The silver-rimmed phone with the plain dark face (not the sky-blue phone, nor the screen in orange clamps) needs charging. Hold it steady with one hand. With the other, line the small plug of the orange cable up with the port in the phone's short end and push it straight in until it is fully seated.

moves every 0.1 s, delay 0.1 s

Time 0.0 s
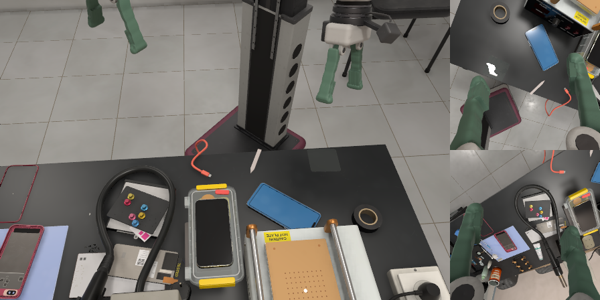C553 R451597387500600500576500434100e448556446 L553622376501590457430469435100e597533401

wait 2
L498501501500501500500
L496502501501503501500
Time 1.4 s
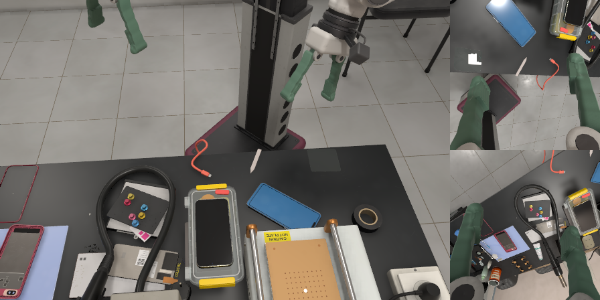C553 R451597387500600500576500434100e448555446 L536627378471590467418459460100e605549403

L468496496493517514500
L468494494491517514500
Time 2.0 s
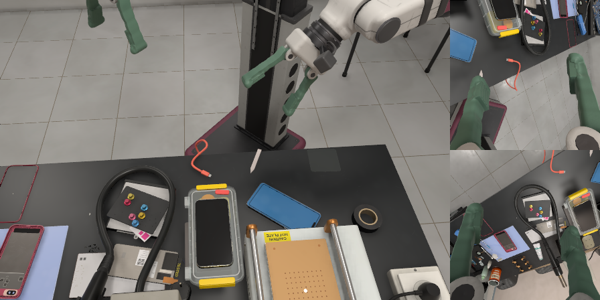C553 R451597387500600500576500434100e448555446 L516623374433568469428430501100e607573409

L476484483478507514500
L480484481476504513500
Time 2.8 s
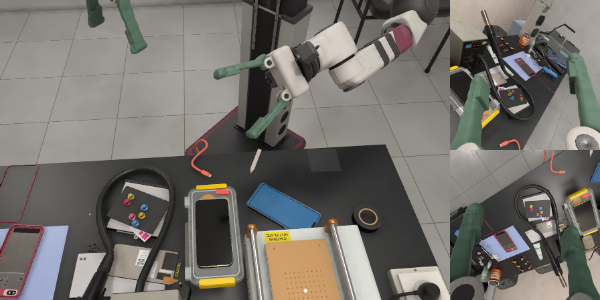C553 R451597387500600500576500434100e448555446 L501611357419513443450433555100e594607422

L502506482483485496500e469527519
L502510484486484494500e467524519
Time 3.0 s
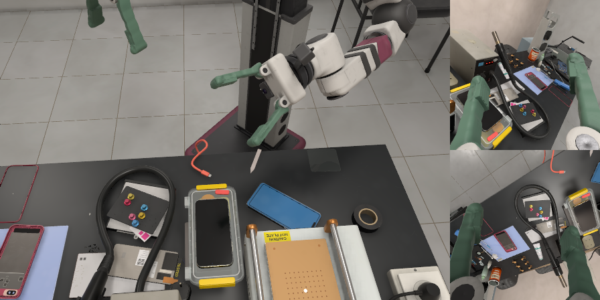C553 R451597387500600500576500434100e448555446 L501611352425505434444441559100e587614427

L502515487489484492500e466521519
L501519490492484490500e467518518
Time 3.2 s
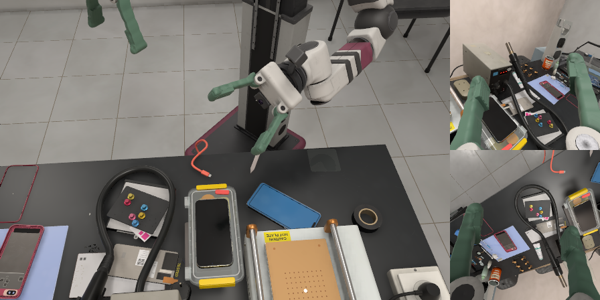C553 R451597387500600500576500434100e448555446 L501613348434500425435450557100e580619431

L500522493495485489500e467515517
L498523496497487488500
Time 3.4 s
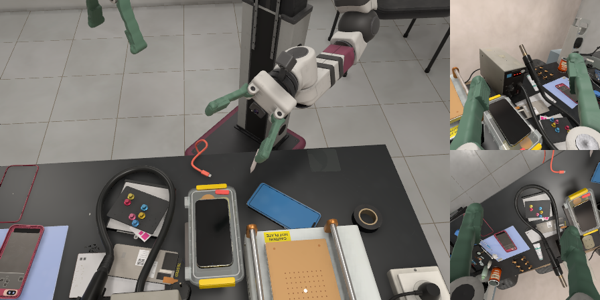C553 R451597387500600500576500434100e448555446 L501617346444499417425459552100e573623435

L497525499499489487500
L495525502501490487500
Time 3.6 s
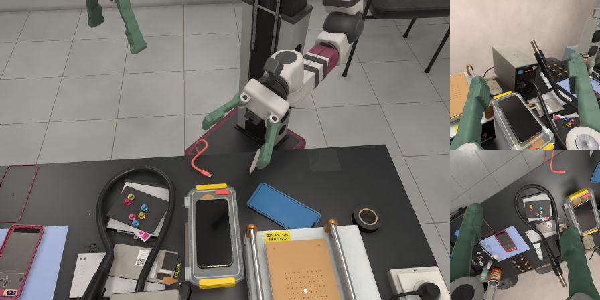C553 R451597387500600500576500434100e448555446 L501622345452502412417467545100e566626438

L494524504502492487500
L493523506503494487500
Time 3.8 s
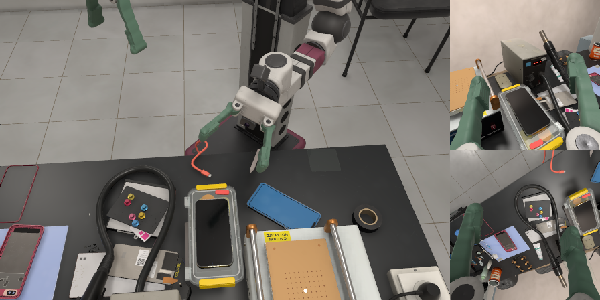C553 R451597387500600500576500434100e448555446 L500628345460506409411476538100e559628442

L492521507504495488500
L492519507504496490500
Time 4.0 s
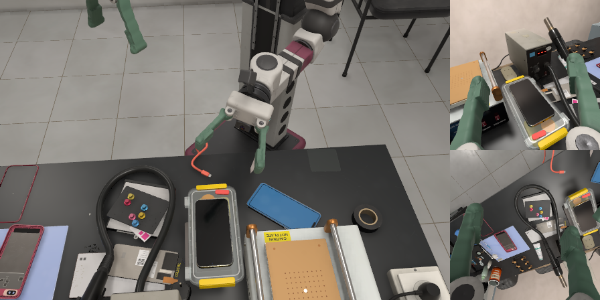C553 R451597387500600500576500434100e448555446 L498633346465512407407484533100e554628445

L492517507504497491500
L493515507504498492500
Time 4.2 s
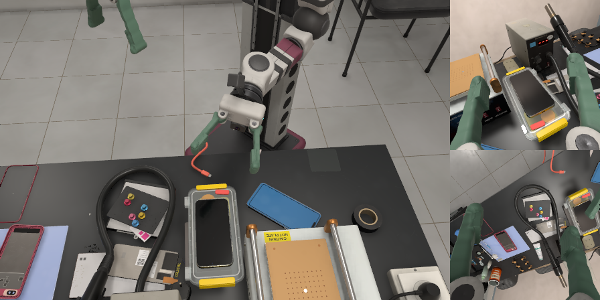C553 R451597387500600500576500434100e448555446 L497637348469517406405491529100e549629447

L494512507503499494500
L495508505502500496500
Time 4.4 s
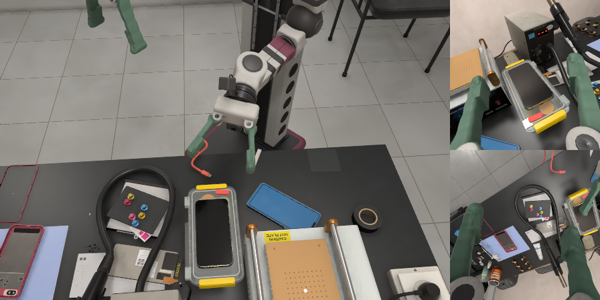C553 R451597387500600500576500434100e448555446 L495641349472522407404496528100e546629449

L497505503502500497500
hold
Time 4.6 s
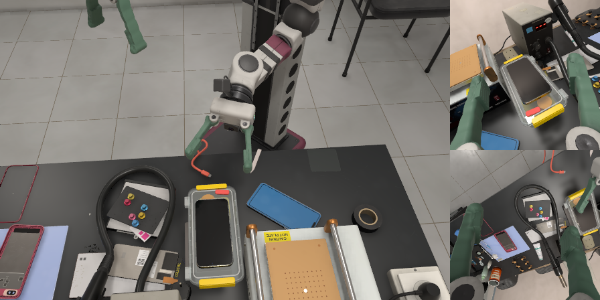C553 R451597387500600500576500434100e448555446 L494643351473524407404499527100e544629450

hold
L500500500
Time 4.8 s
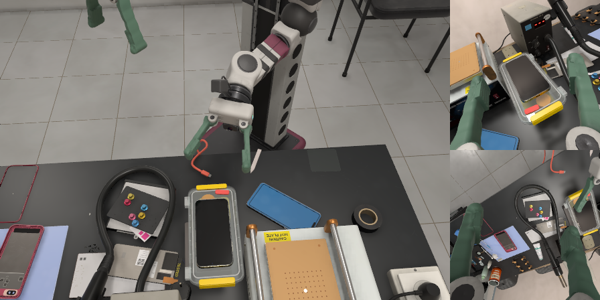C553 R451597387500600500576500434100e448555446 L493643351474526407404500527100e543628450

hold
hold
R499512504501503495500 L500502494504497499500
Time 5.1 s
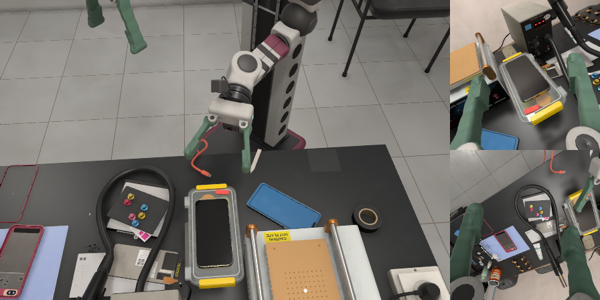C553 R451597387500600500576500434100e448555446 L493643351474526407404500527100e543628450

R498525508502507488500 L499506487508494499495
R497538512503512482500 L498509483510492499500
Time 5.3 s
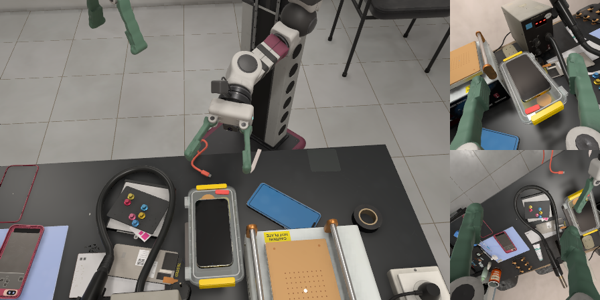C553 R451599387503600500574498433100e447557446 L494644350475528407403500526100e542628449

R497547517505516478500 L498511481512490498493
R498551521506519475500 L498511481513490498500
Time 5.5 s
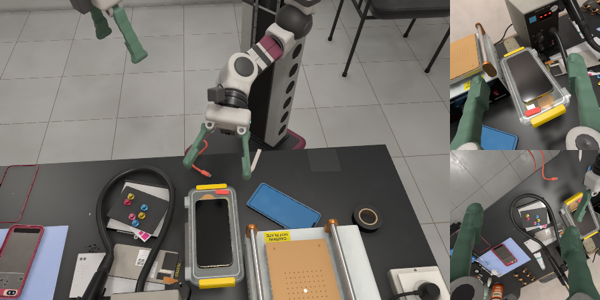C553 R451607390516599502567490427100e444564448 L493646346481535408402498520099e539628445

R499550524506520475497 L498510481514490499496
R500548527507521476500 L499510481514489499500
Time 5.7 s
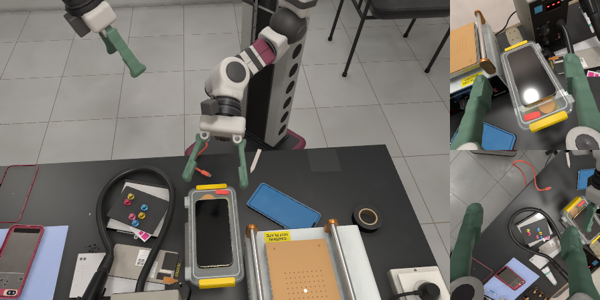C553 R450616393530595503557484420100e439574452 L493648342487542410401498514093e535626439

R501547530508523476495 L500509482513490498500
R501545532509524476500 L500508485511491498500
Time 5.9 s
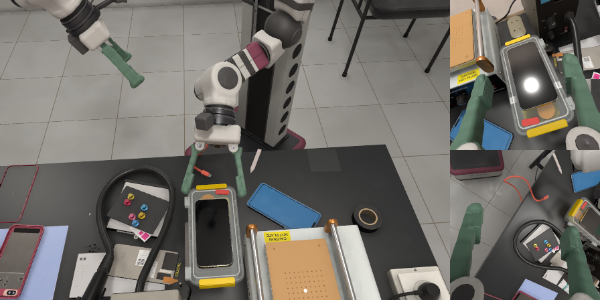C553 R450629400552585500535478409098e436584458 L492651337496554416400498504090e531624431

R500542534510524477500 L499506488509493499500
R499539536510523479500 L499503493505496500500
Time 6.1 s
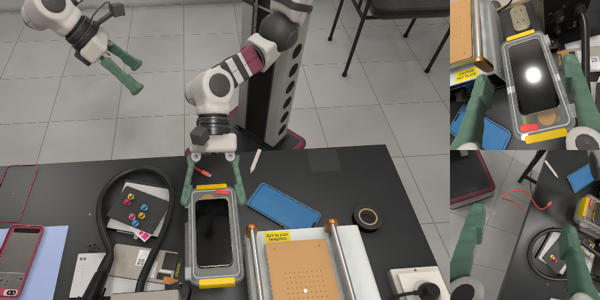C553 R450640407567574494514480403095e434594467 L492653333502561421400500497090e527621425

R500535534510521481500
R500526528508517485500
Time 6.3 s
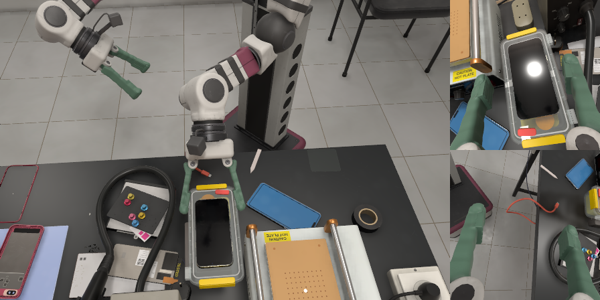C553 R450649415577563487493488401095e433603476 L492654331505564424400500493090e525619422

R500517521506512490500
R500509511504506496500 L501500500
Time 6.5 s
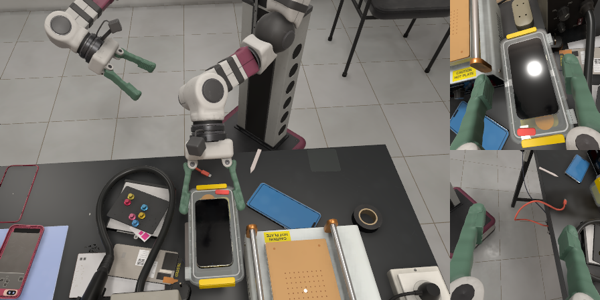C553 R450655422582554479478496403095e434609483 L492653332505564423400500493090e525619422

hold
R500500499500500500500
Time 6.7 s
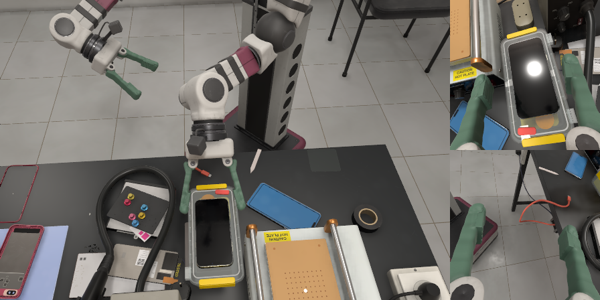C553 R450657425582552476472500404095e434611486 L492653332505564423400500493090e525619422

hold
R500500500
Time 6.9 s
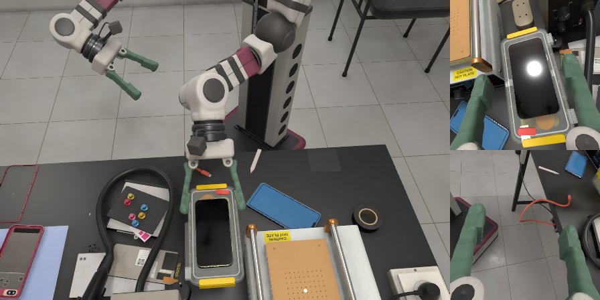C553 R450657424582552476472500404095e434611486 L492653332505564424400500493090e525619422

L500501500500500500496
L500509495
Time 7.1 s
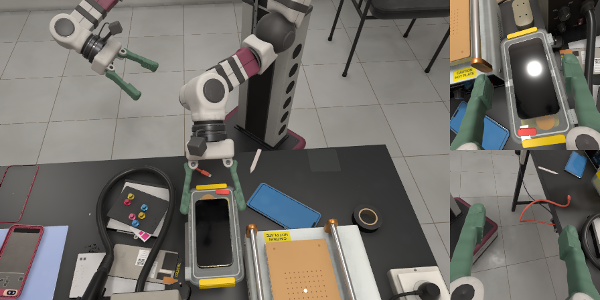C553 R450657424582551476472500404095e434611486 L492653332505564423400500493090e525619422

L499517490500500500494
L499521489
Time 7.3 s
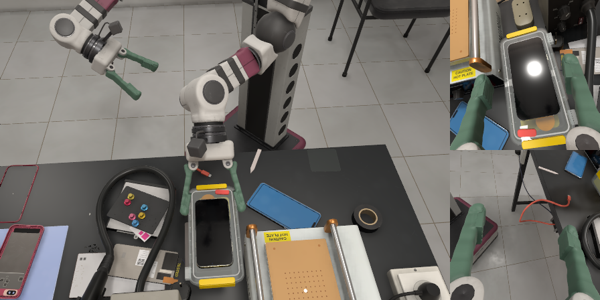C553 R450657425582551476472500404095e434611486 L492655331505564423400500493090e525619421

L499522489500499500500
L500518493
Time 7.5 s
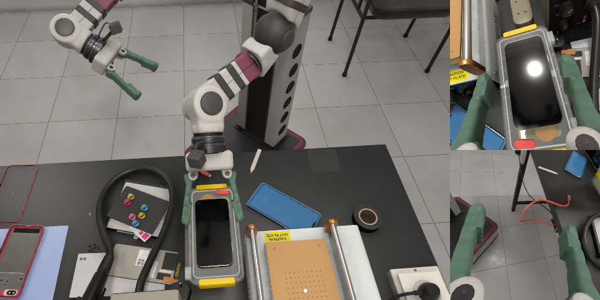C553 R450657424582552476472500404095e434611486 L492660328506564424400500493084e524617418

L500512497
L500506499
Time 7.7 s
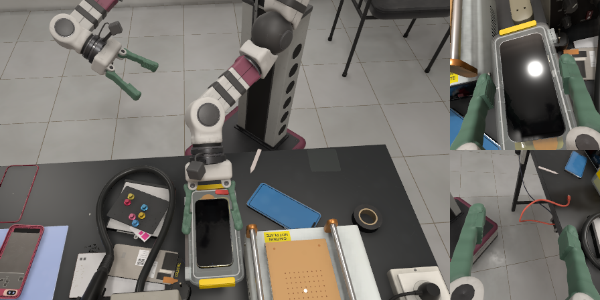C553 R450657424582552476472500404095e434611486 L492664326507564424400501492084e523615416

hold
hold
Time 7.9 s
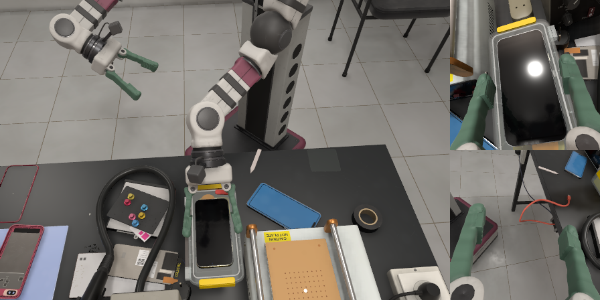C553 R450657424582552476472500404095e434611486 L492666326506564423400500492084e522614415

L500500501500501500460
L500500500500501500460
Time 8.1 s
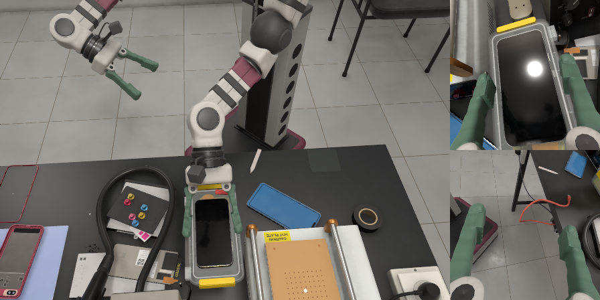C553 R450657424582552476472500404095e434611486 L492666326506564423400500492084e522614415

L500500500500500500460
L501500500500499500460
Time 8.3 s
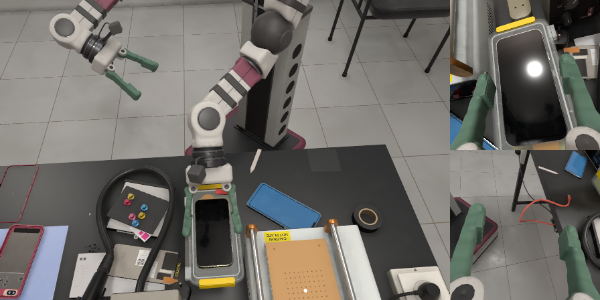C553 R450657424582552476472500404095e434611486 L492666326505564423400500493082e522615415

L501500501500500500460
L500501500500500500460
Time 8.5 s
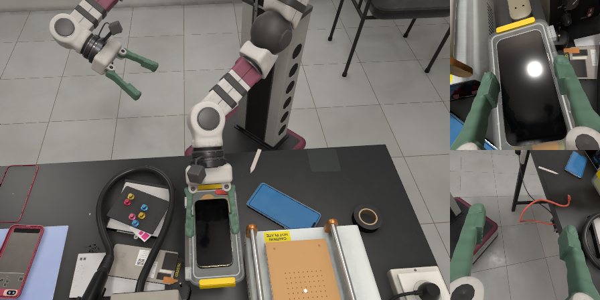C553 R450657424582552476472500404095e434611486 L492666326506564423400500493070e522615415

L500501500500500500490
L500501500500500500490
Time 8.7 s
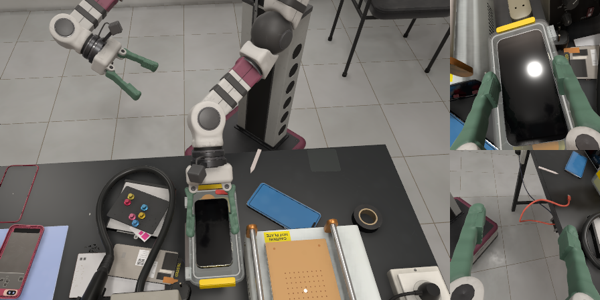C553 R450657424582552476472500404095e434611486 L492666326506564423400500493069e522615415

L500501500500500500490
hold
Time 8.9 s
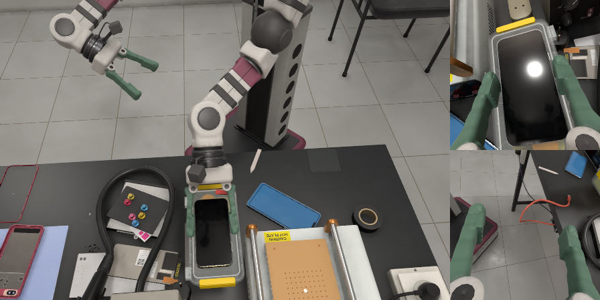C553 R450657424582552476472500404095e434611486 L492666326506564423400500493069e522615415

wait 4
L500494502
L500487504
